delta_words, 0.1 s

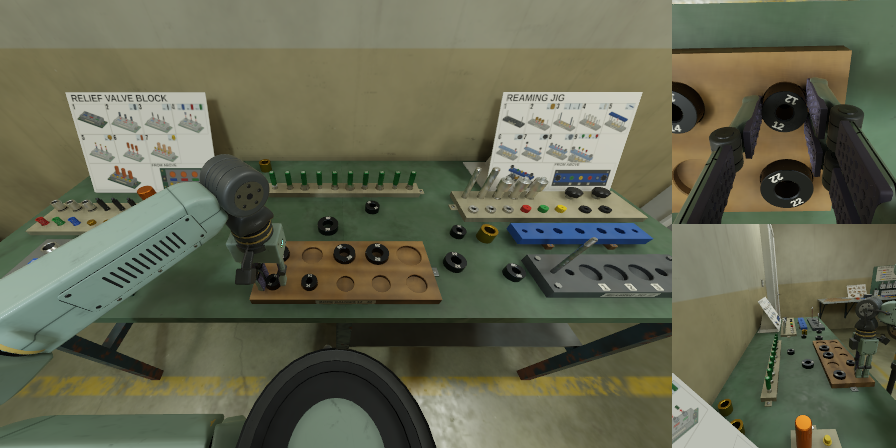R -138 431 253, 0 100 0, -100 0 2, 31. Base. Head 0 46. Camera 476, 0 72 69, 100 0 0

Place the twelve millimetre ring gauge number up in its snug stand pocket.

R down 4 ccw 6 close 9 B500500500
